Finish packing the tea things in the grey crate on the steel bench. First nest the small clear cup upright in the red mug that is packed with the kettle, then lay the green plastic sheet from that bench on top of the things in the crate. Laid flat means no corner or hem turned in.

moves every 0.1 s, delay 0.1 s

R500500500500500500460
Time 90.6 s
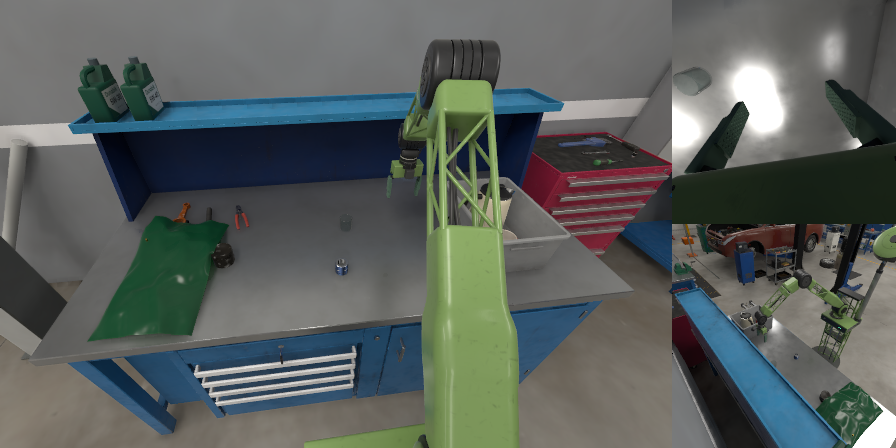C540 R566673498500600500599500513104e557540406

R497500500500501500460
R492501500500502500460
R483502500500503500460
R474504500500505500460
R465505500500507500460
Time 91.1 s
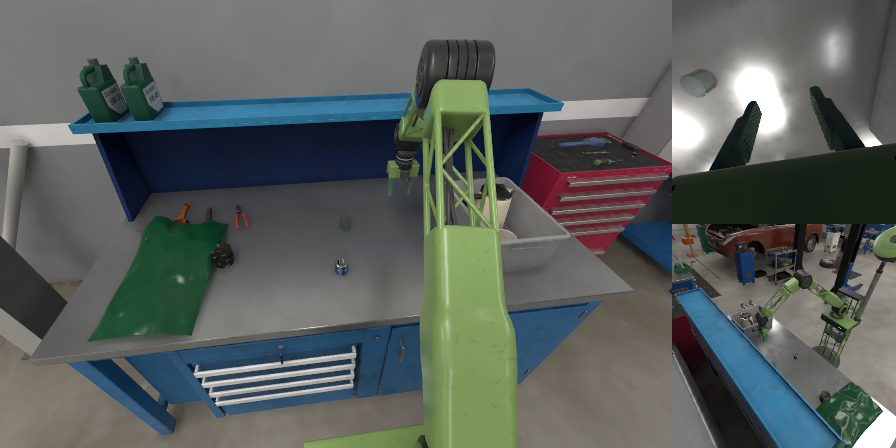C540 R561674498500600500600500510057e555540406

R457506501500508500460
R452507501500509500473
R451507500500510500500
R452507500500510500500
R451507500500510500500
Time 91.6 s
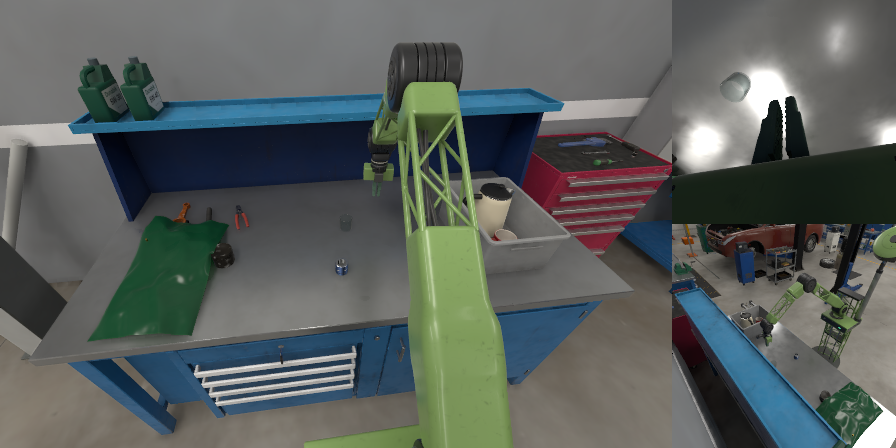C540 R537677498500600500600500493007e541542408

R452510501500510500500
R454515501500511501500
R461523500500511501500
R469529500500511500500
R480532500500510500500
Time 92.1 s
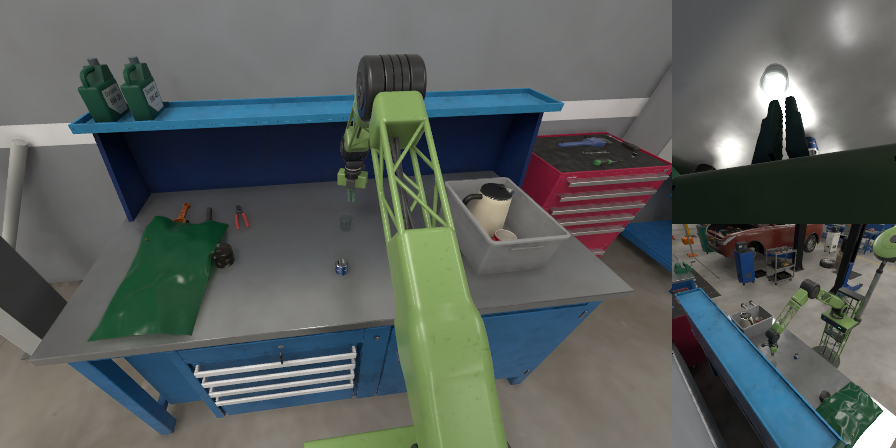C540 R513686498500600500596500473007e526547410

R489533500500508500500
R496527500500506500500
R499518500501504500500
R500509500
hold
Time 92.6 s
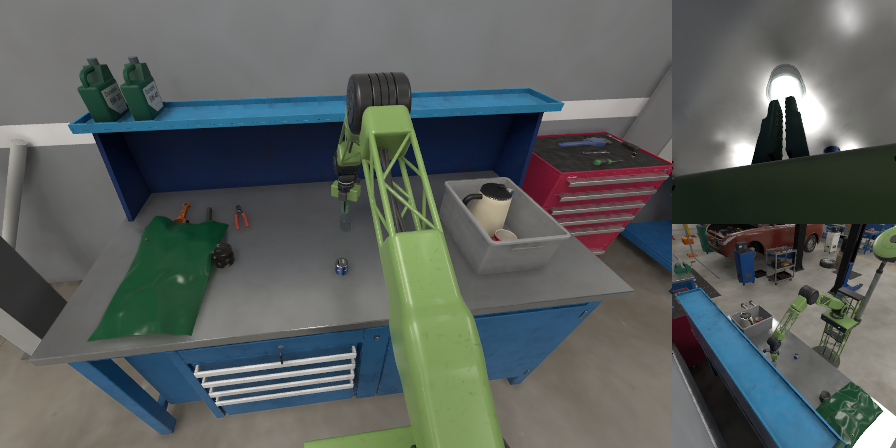C540 R509700498500600500592500462007e521556415

hold
hold
R500500500
R501504500
R501509500
R502514500
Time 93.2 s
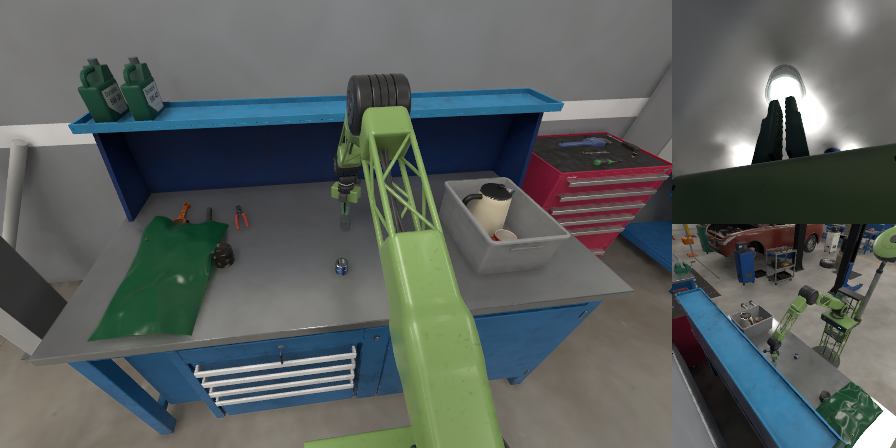C540 R509701498500600500592500462007e521557416

R502518500
R502518500
R501516500
R500513500
R500510500
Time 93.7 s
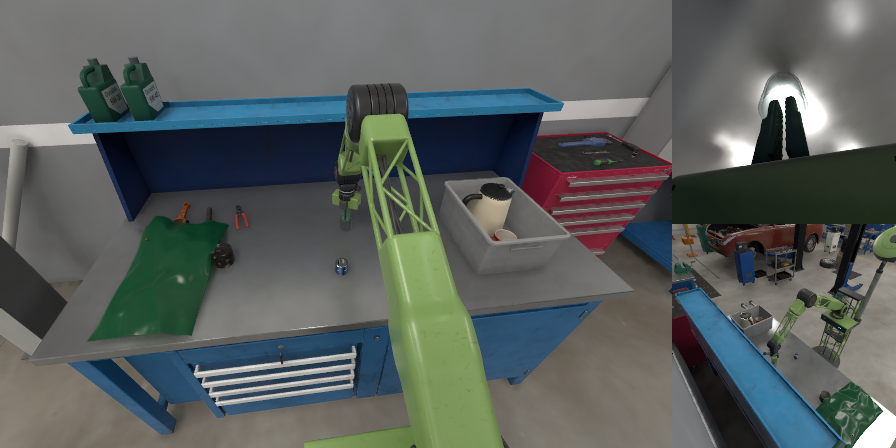C540 R509710498500600500592500462007e521563419

R500505500
hold
hold
R500500500500500500519
hold
hold
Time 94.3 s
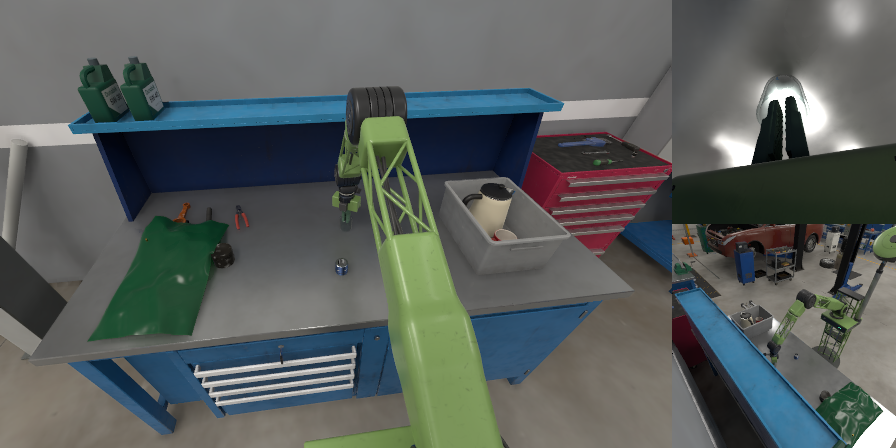C540 R509712498500600500592500462007e521564420

hold
hold
hold
R500497500
R500493500
R500484500
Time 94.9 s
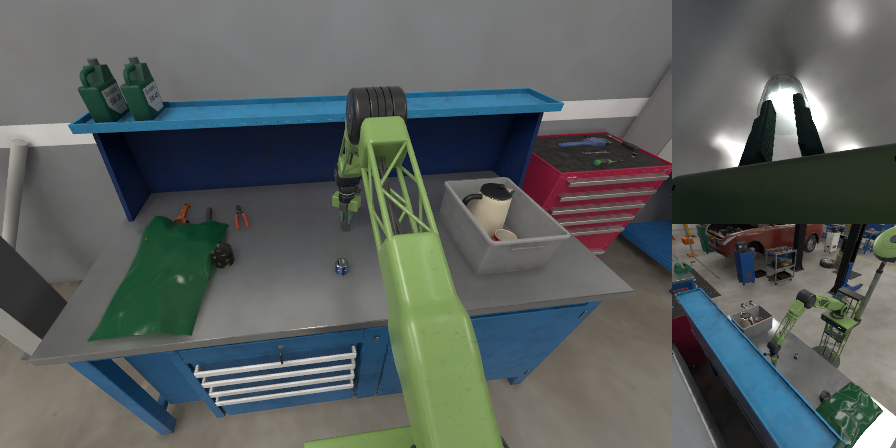C540 R509712498500600500592500462024e521564419

R501473499
R505464496
R512460492
R521463486
R530470480
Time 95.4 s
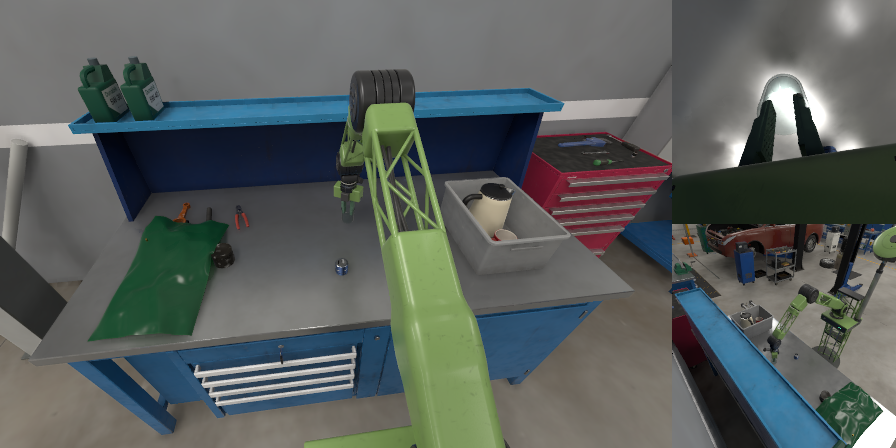C540 R512696496500600500592500462024e524553414

R535476475
R538479473
R539481472499500500500
R539482473
R539482473
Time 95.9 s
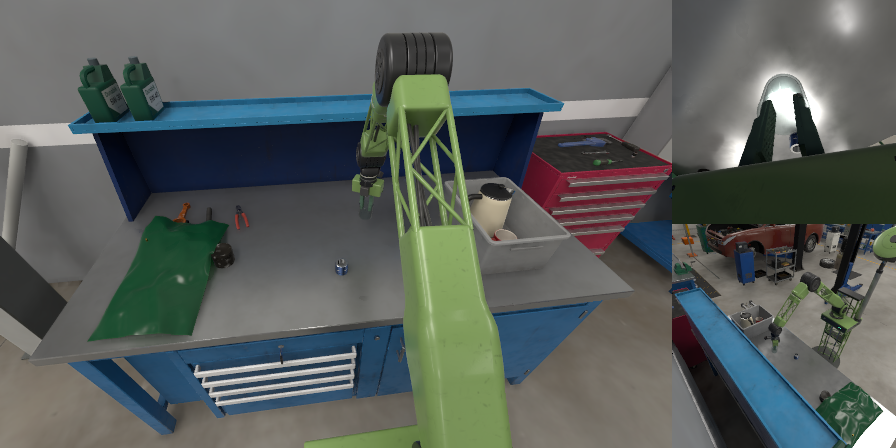C540 R531683483500600501592500462024e536536403

R539481473
R539481473
R539481473
R539481472
R538481472
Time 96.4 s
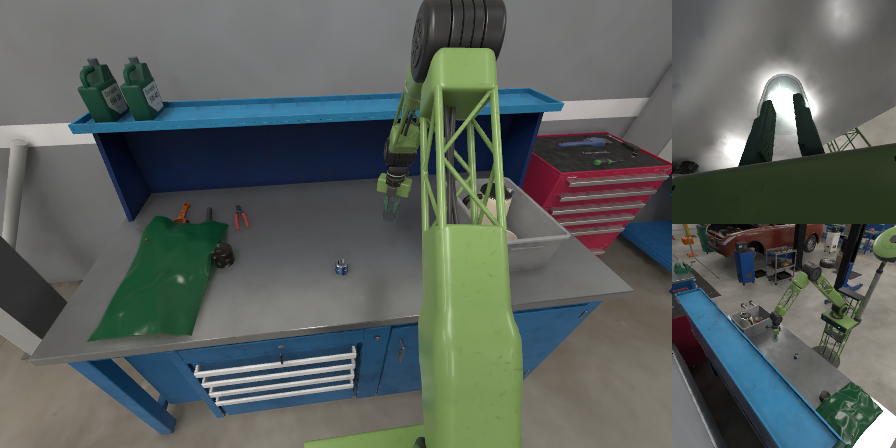C540 R552673469500600500592500462024e549523392

R538482473
R539482473
R536483475
R531485478
R524489484
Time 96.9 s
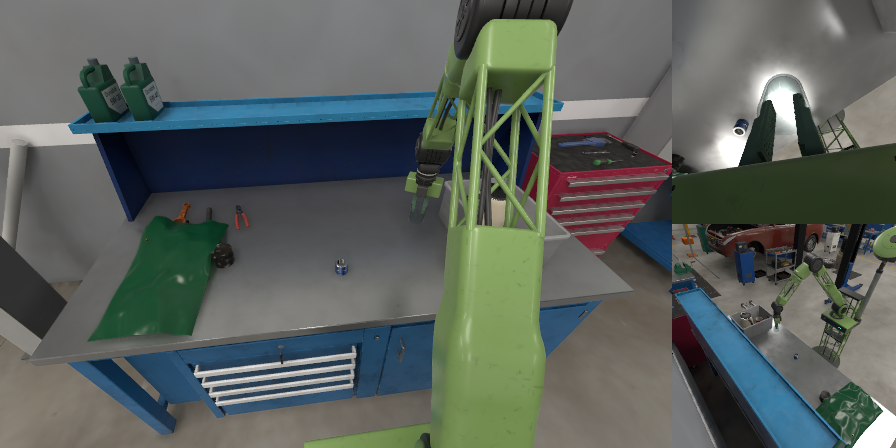C540 R573663454500600500592500462024e561512380

R516493489
R508496495
hold
hold
R500500500
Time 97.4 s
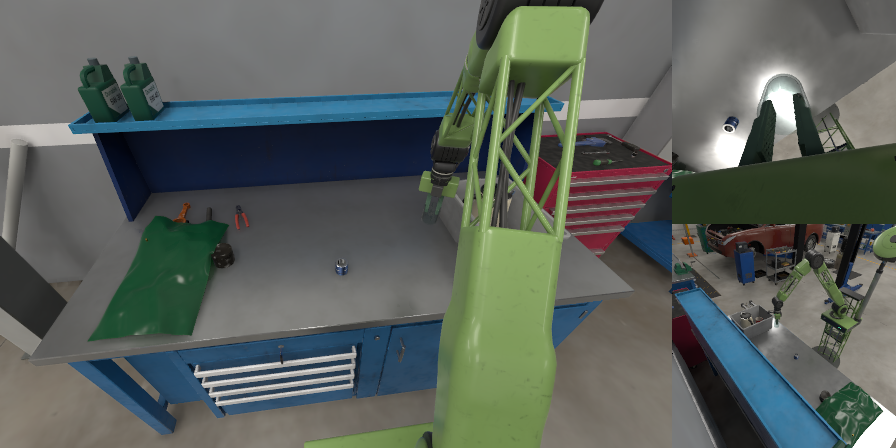C540 R580660449500600500592500462024e566509375

hold
B500498500
B500491500
R501500500500501501500 B500480500
B500469500
B500460500
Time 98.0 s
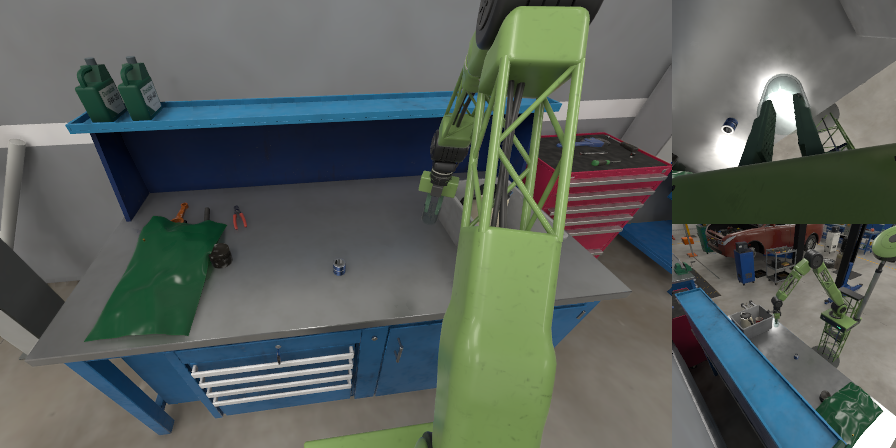C540 R580659449500600500592500461024e566509375

B500452500
B500446500
B500441500
B500438500
B500437500
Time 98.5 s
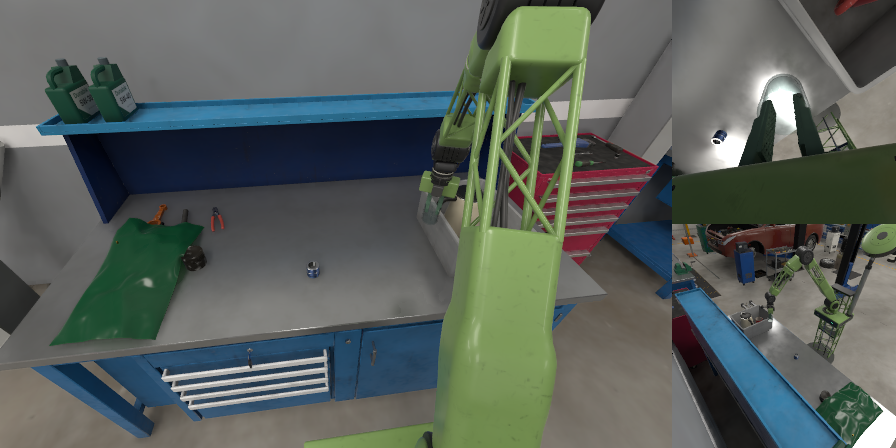C540 R581660449499600500592500461024e566509375

B500437499
B500440499
B500444500
B500449500
B500456500
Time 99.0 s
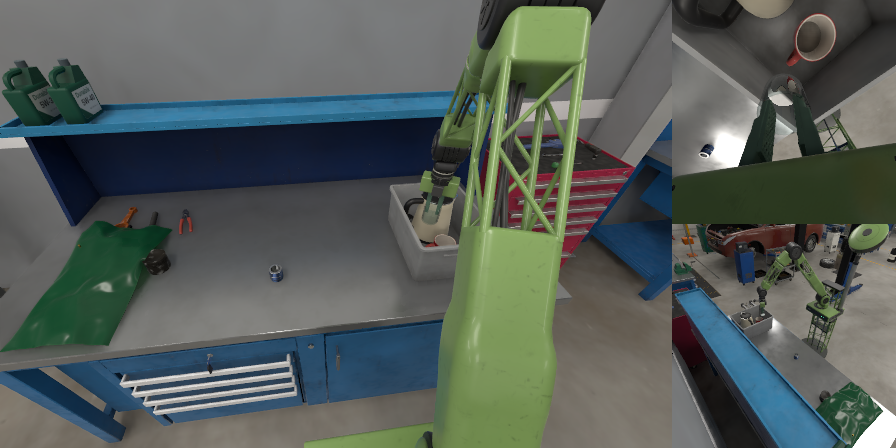C540 R581660449499600500592501461024e566509375

B500465500
B500474500
B500484500
hold
hold
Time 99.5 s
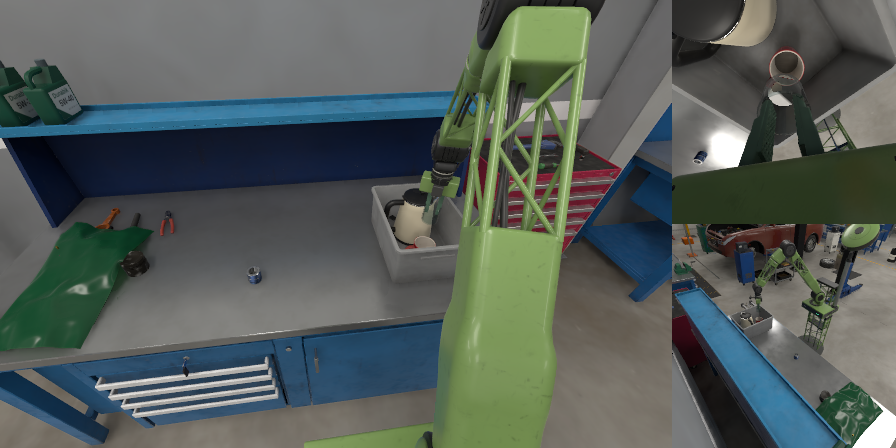C540 R580660449499600500592501461024e566509375

B500500500
hold
hold
hold
hold
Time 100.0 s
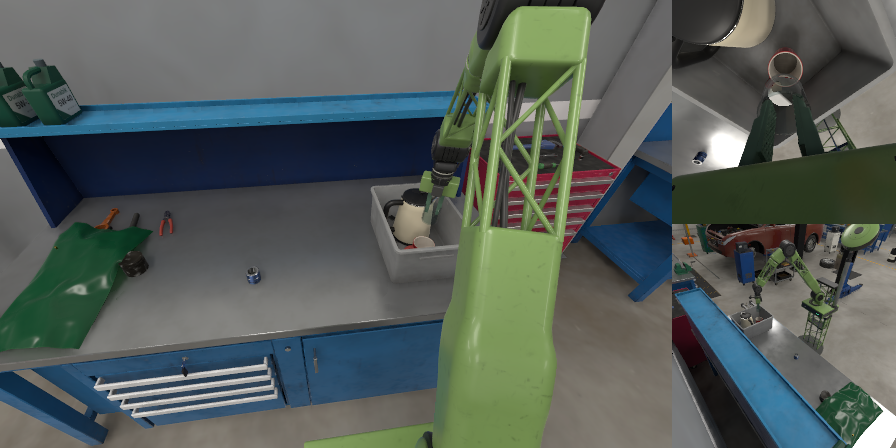C540 R581660449499600500592500461024e566509375

R500501500
R499505500
R499511500
R499521501
R498530500500499499500
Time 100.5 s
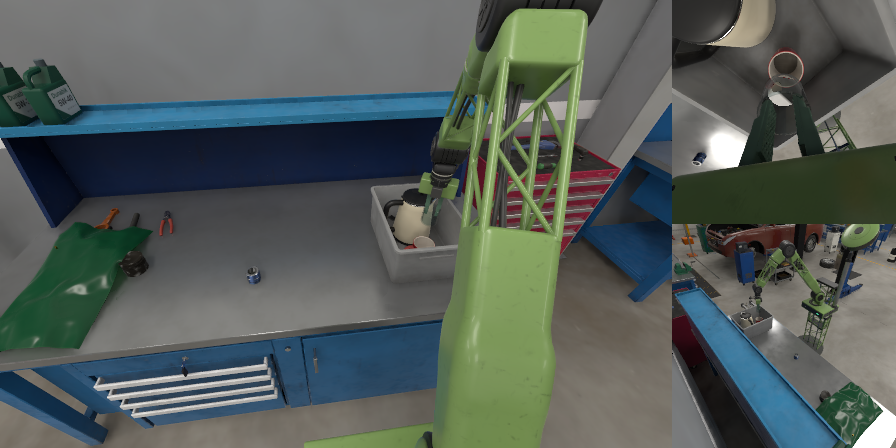C540 R580662449499600500592500461024e566510376

R498535500
R498533500
R499525500
R500515500
R500506499
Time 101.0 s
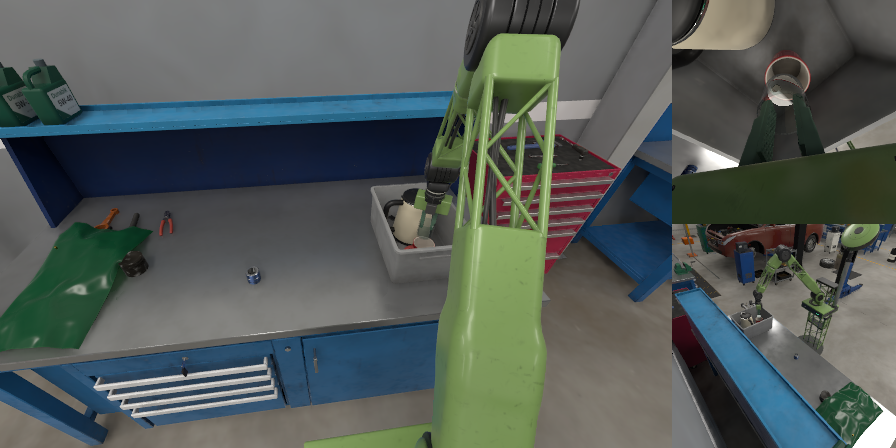C540 R579678449500600500592500462024e567519386

hold
hold
R501504500
R503510499
R504516498
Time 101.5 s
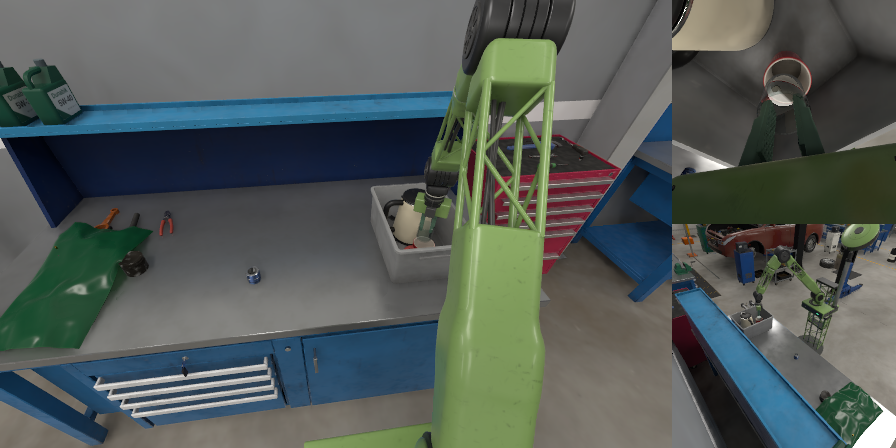C540 R580681449500600500592500462024e568520387

R504521498500499501500
R502524499
R501525500
R500523500
R500524499
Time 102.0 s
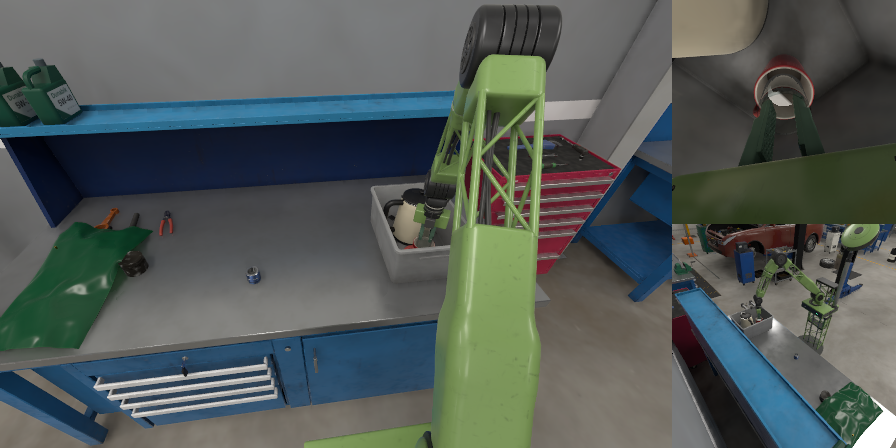C540 R581693448499600500593500463024e570527394

R500525500
R500524500
R500520501
R500516500
R500512500
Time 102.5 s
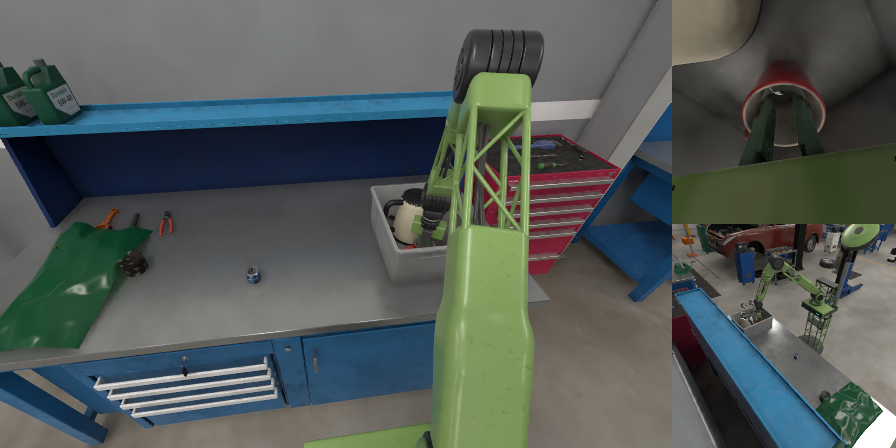C540 R581705448499600500593500462024e572536401

R500508500
R500506500
R500506500
hold
hold
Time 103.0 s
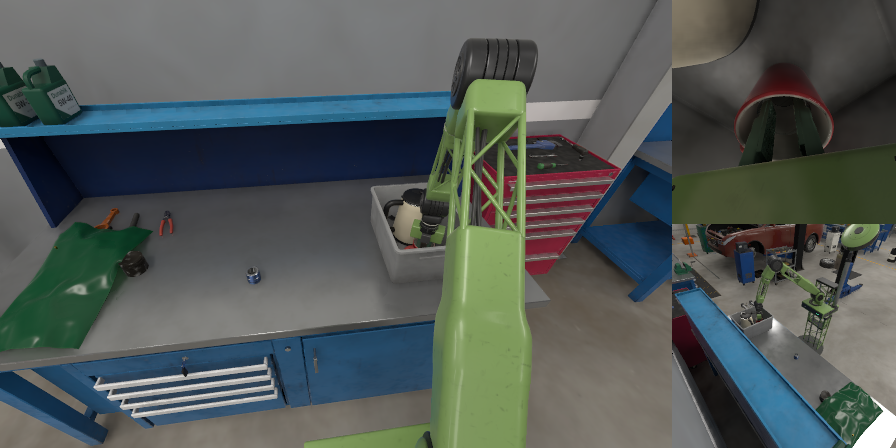C540 R581709448500600500593500462023e572540403

R500501500500500500490
R500501500500500500490
R500501500500500500490
R500500500500500500492
hold
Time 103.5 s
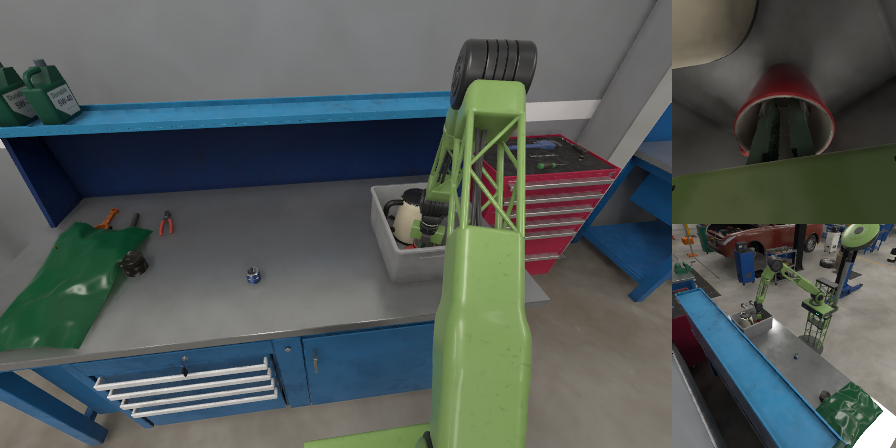C540 R581709448500600500593500463014e572540404

hold
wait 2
R500499500
R500494500
R500488499
R500478499
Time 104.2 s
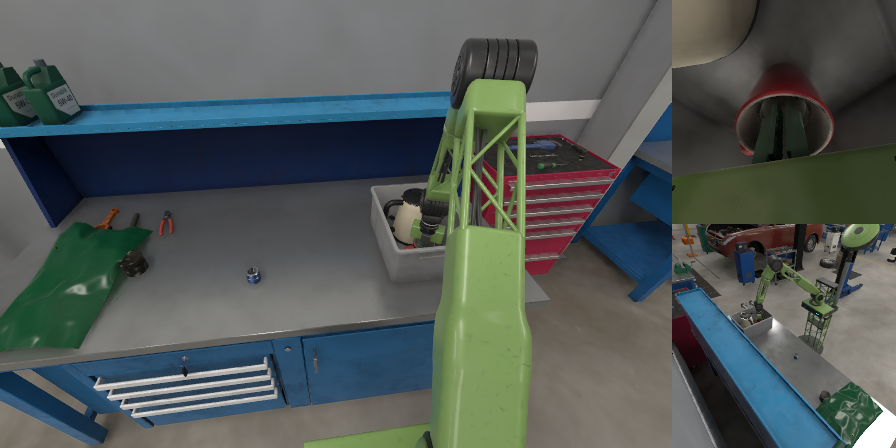C540 R581708448500600500593500463007e572539403

R500468500
R499460500
R496458500
R485460499499500502500
R473462498499499505500
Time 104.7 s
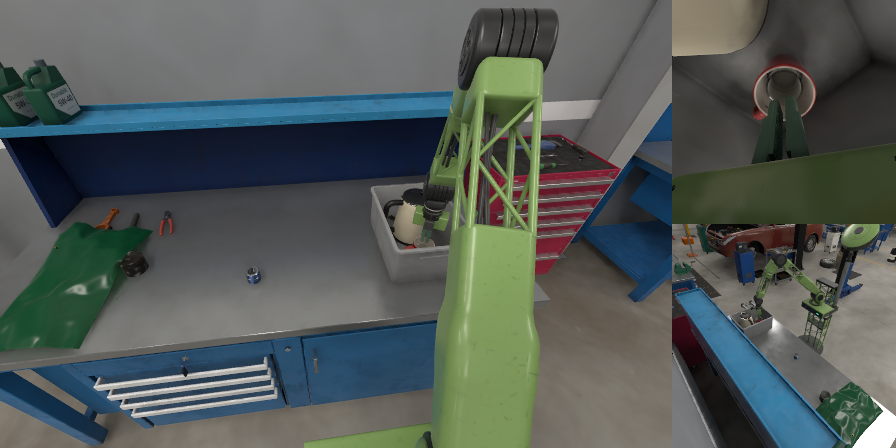C540 R580691448500600500593500463007e570527393

R463466498498499507500
R457470497498499508500
R452475497498498509500
R448480497498498509500
R447488497497499509500
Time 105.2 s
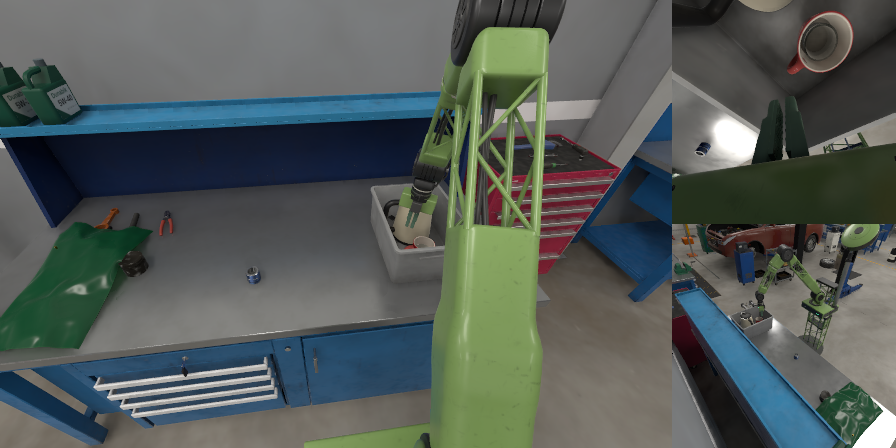C540 R560673447488599497593511464007e560515383

R446495497497499509500
R445500497498498509500
R445503496498498509500
R445507497498499509500
R446509497498499509500
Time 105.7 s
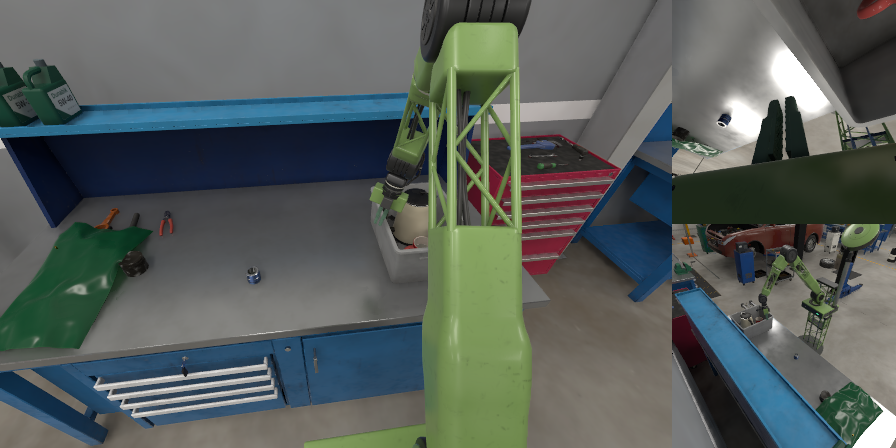C540 R531670445472596492591524466007e547514384

R447511497498498509500
R447511497498498509500
R447512497498499509500
R447512497498499509500
R447512497498499509500
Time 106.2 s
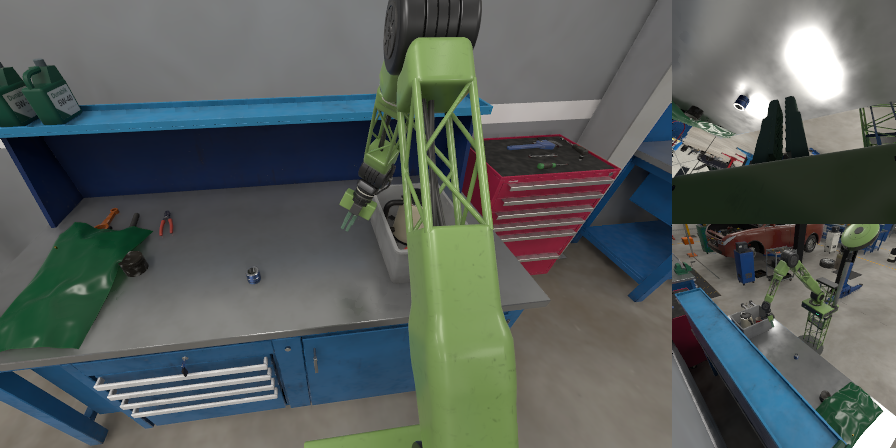C540 R502676443458590488587536468007e534521389

R447512497498499509500
R447511496498499509500
R449511497498499508500
R454510497498498507500
R461508498499499507500
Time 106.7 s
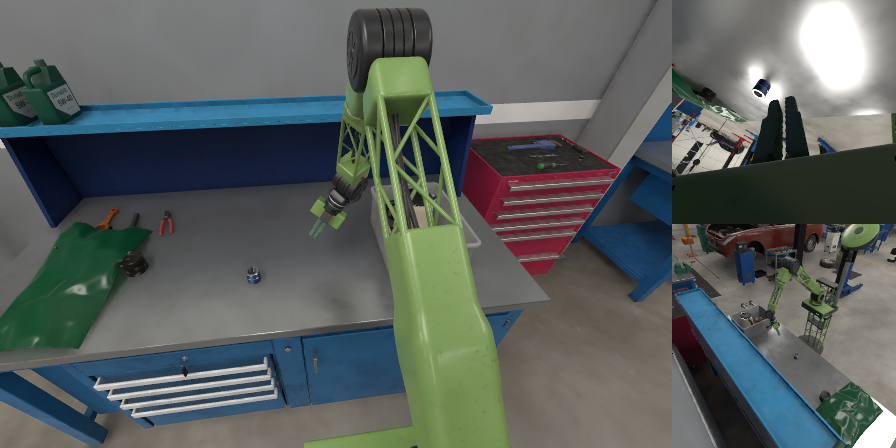C540 R473681441445582483582548468007e519529395

R473506498499500505500
R484503499500500503500
R493501500500500502500
hold
hold
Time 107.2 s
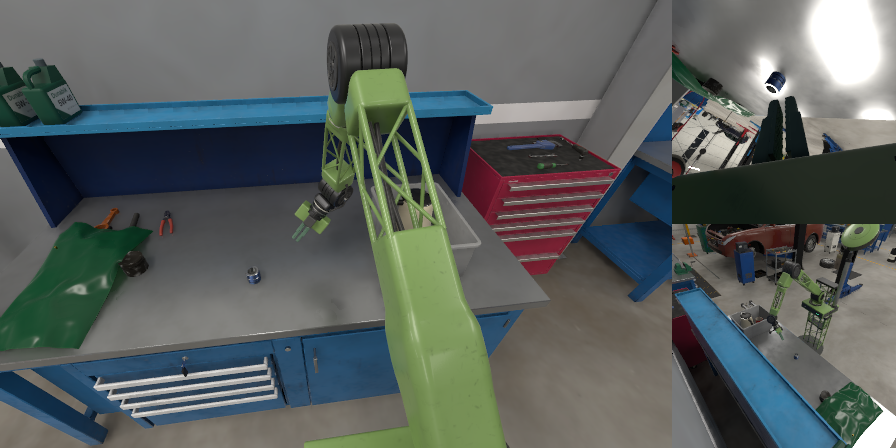C540 R460684440439577481578554468007e512534398

R500501500
B500505502
B500515506
B500526511
B500536516
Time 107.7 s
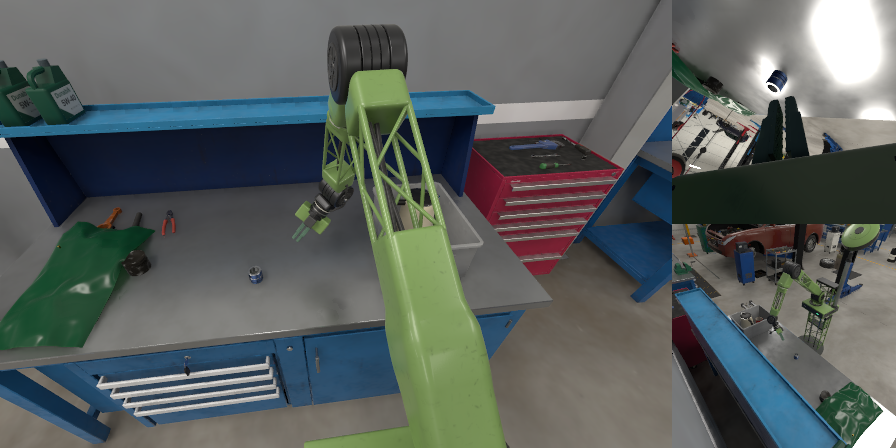C540 R460684440439577481578554468007e512534398

B501544519
B502551522
B502557525
B503561526
B505563527
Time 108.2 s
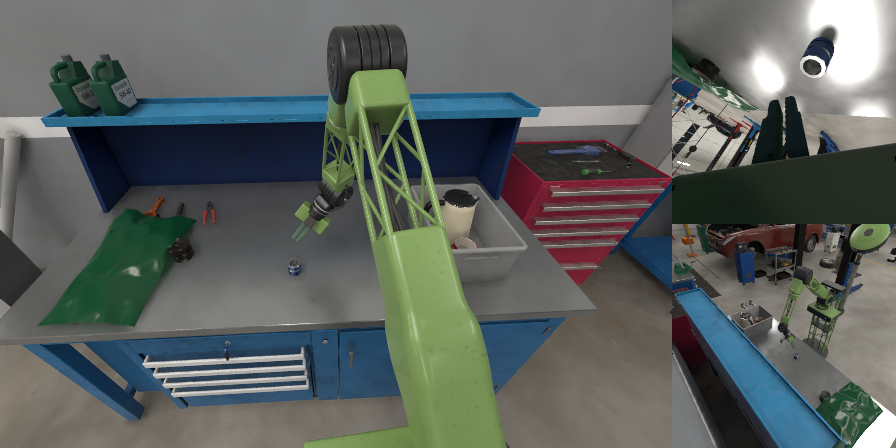C540 R460684440439577481578554468007e512534398

B507563527
B508562527
B508559526
B509553523
B509546520
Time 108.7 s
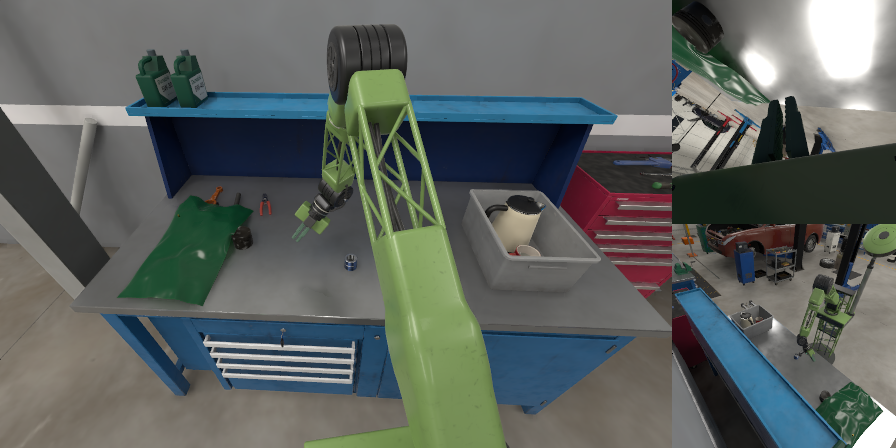C540 R460684440439577481578554468007e512534398

B507538517
B506529513
R501499500 B505520509
B502510504
hold
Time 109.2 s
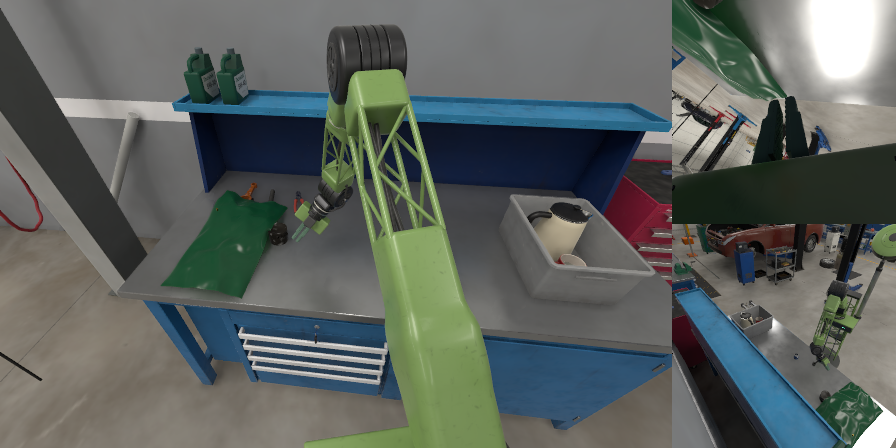C540 R460684440439577481578554468007e512534398

hold
hold
hold
hold
hold
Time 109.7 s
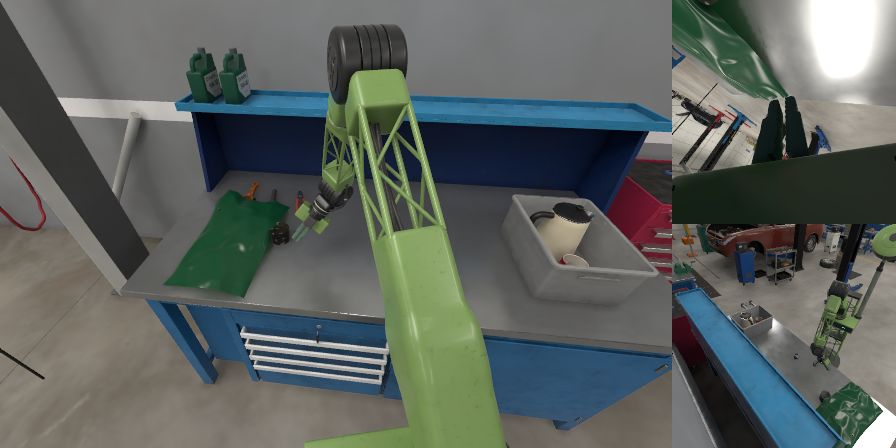C540 R460684440439577481578554468007e512534398

R498502502501500501529
R494504504503501502500
R489508509506502504500
R484510512509503506500
R480514516512504507500
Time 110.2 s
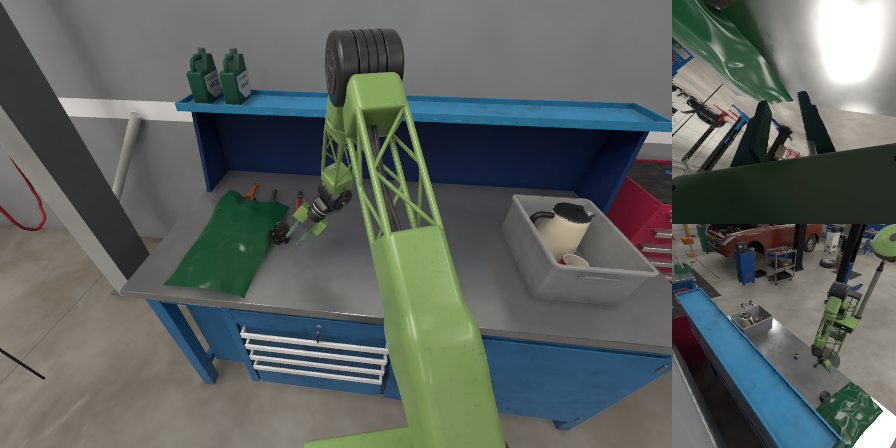C540 R457687443435575487575559470036e511536399

R477515518514504508500
R476516520515504509500
R476517521515504510500
R476517520515505509500
R476517518515505509500
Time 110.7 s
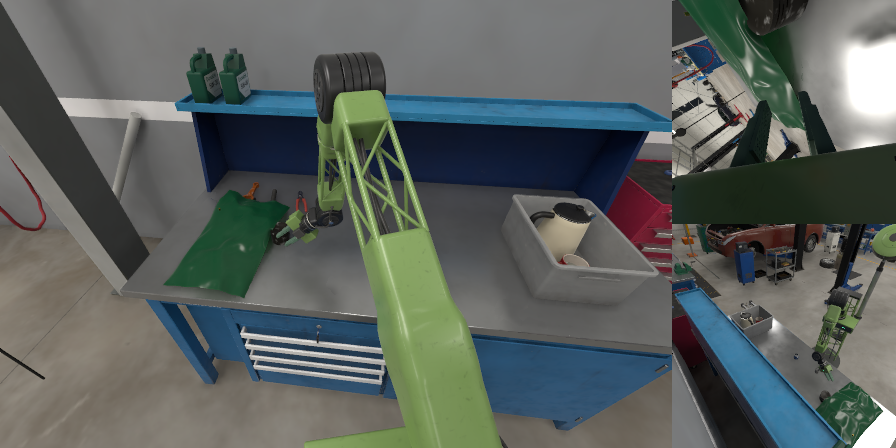C540 R444695452424564510562576483036e505546405

R477517515515504510500
R479518515514504510500
R482516513513504508500
R485513509511504507500
R489509505508503505500
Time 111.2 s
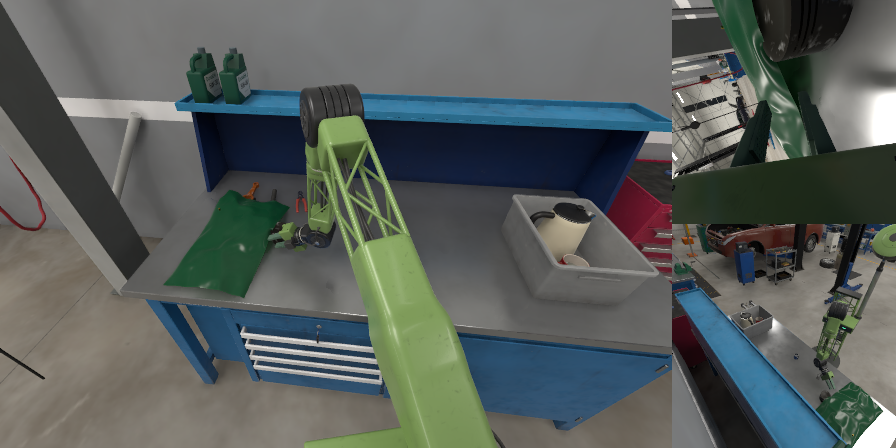C540 R433704460417546530549587500036e496562412

R494506504505502503500
hold
R499501500501500501500
hold
R500500500
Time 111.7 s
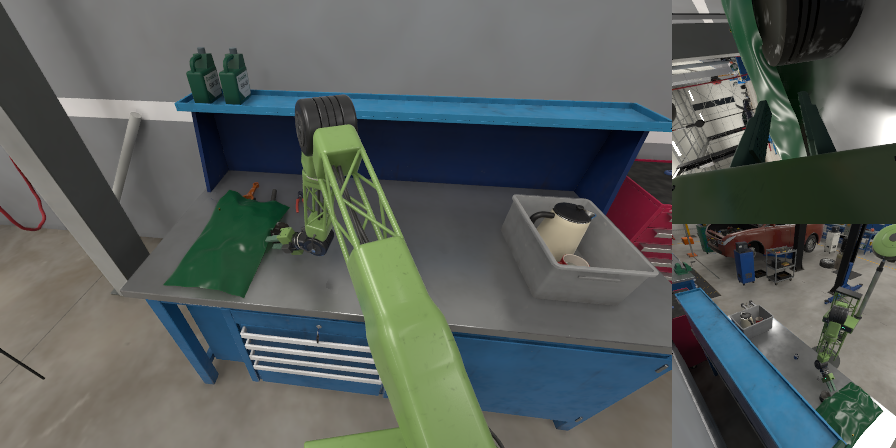C540 R430706461415541535545589504036e493568414

hold
hold
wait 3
R497501502
R492502504
R486504507
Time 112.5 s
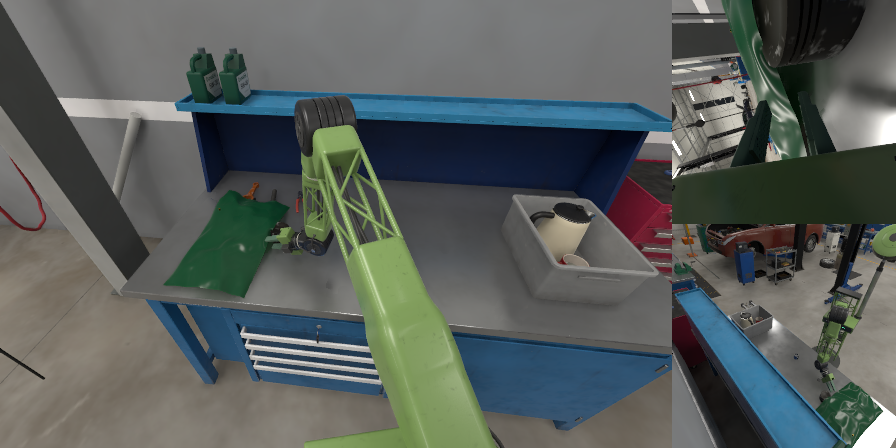C540 R429707462415541535545589504036e493568415

R482505509
R481505508
R483504508
R487503506
R490502505
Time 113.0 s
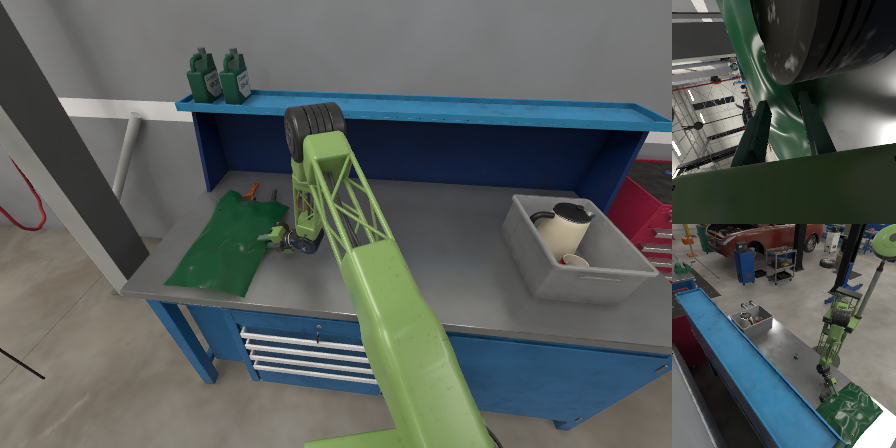C540 R420709466415541534545589504036e487572414

R494501502
R498500501
hold
hold
hold
